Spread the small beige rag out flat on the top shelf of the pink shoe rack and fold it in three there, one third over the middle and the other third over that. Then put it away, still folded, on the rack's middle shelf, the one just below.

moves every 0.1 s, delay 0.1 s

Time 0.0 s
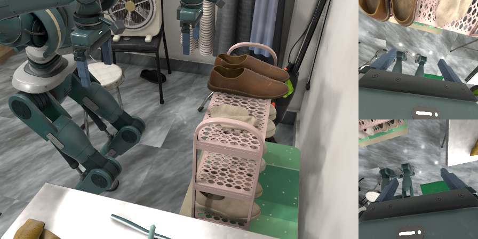C538 R447615445500600500471500404110e376570422 L509628511500600501471501404110e496583584

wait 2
R501501502502502499500
R503502506505504498500
R506504509509506496500e497506498
R508504512513509495500e494509497
R511503516517512494500e494512496
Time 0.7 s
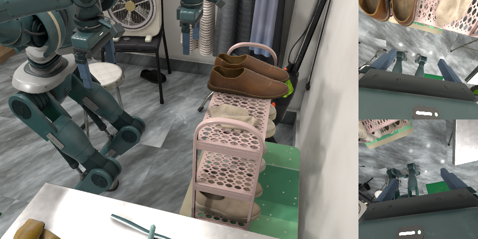C538 R449616448505599509465510407110e376571421 L509628511500600501471501404110e496583584

R514502520520515494500e494515495
R517500522524518494500e494518494
R521495524528520494500e493522493
R524490524532523494500e494524494
R528485523537525496500e495527494
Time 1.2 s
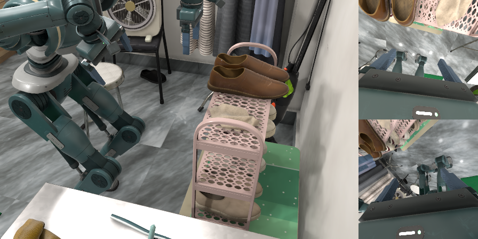C538 R458616459524585547443551436110e372580418 L509628511500600501471501404110e496583584

R531478520541526499500e498531493
R534473514544527502500e500533493
R536470507548527505500e502534494
R538469500551526508500e505536495
R541471491554525511500e509538495
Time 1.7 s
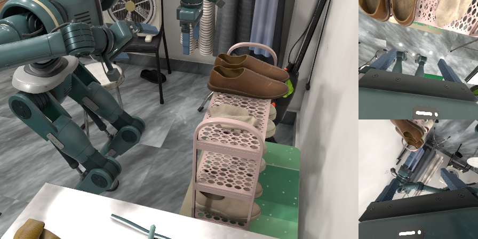C538 R475602467555532577428566523110e371596415 L509628511500600501471501404110e496583584

R543476483557524515500e514537497
R544485477559521519500e516533498
R546497474560518523500e522534500
R547511475561516526500e524533501
R546526480560514529500
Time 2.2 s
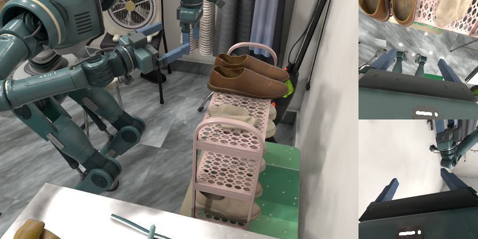C538 R499594457582482555442475578110e379615414 L509627511500600501471501404110e496583584

R545538487558512531500
R543543493557511532500
R540545497556511532500
R536541498554512532500e537511507
R532535500550514530500e539502507
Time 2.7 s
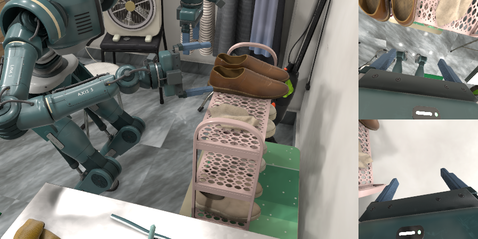C538 R523615453598497520495400507110e397629416 L509628511500600501471501404110e496583584

R526528503546515528500e538496507
R520526508543515527500e535494507
R515523513538516527500e535491508
R509520517533516526500e534488509
R504517519529516525500e531486509
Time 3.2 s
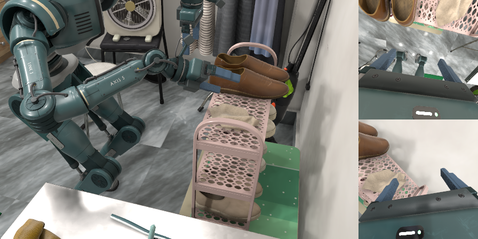C538 R536630458590542508534442426110e420626421 L509628511500600501471501404110e496583584

R499515519525516524500e528485509
R495511519520516522500e525485509
R493508518516515520500e523483509
R491505516513514518500e519483508
R490503513510513516500e518485509
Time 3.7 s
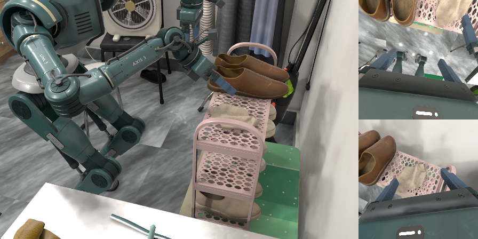C538 R534636468571570507526484405110e431619425 L509628511500600501471501404110e496583584

R490501511507511514500e515486508
R491500509505510512500e512488507
R493500507504508509500e510489506
R494500506502506506500
R496499503501504504500
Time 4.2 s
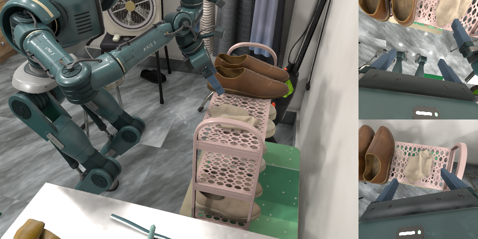C538 R529636473555583504509499400110e439612429 L509628511500600501471501404110e496583584

hold
hold
R500500500500500500500
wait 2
R504504498500502499490
R508509495500504498469
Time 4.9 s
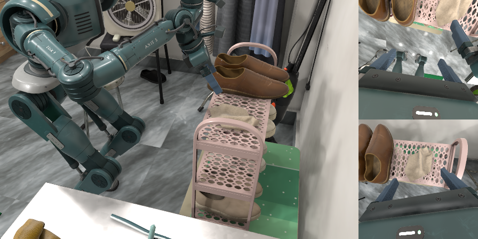C538 R529636473553585504506500400110e440611430 L509628511500600501471501404110e496583584

R513516492500507496500
R517520490500509494462
R518522490499510494500
R517522491499509495464
R516521492499508495500
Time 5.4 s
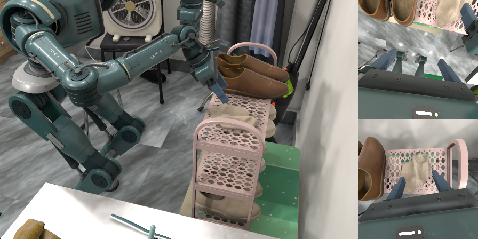C538 R537646469559580495491500400065e441616432 L509628511500600501471501404110e496583584

R514520492499508495470
R513519493499507496500
R511519494500506496481
R509518495500505497500e502506504
R506517497499504498497
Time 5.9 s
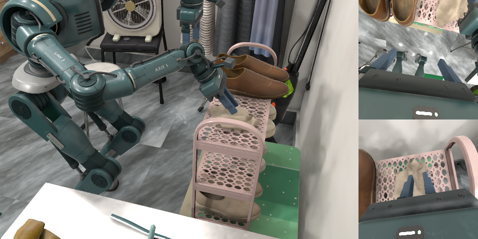C538 R544658465564575486478501403024e443623436 L509628511500600501471501404110e496583584

R505515498499502498500
R502516498
R501516499
R500515500
R500513501
